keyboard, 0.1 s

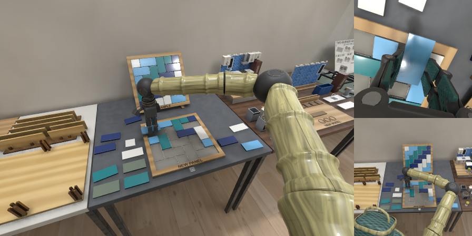R -133 565 630, 0 100 1, -32 -1 95, 47. Base. Camera 623, 0 63 78, 100 0 0

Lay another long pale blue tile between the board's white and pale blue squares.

> d7 f2 s1 x10
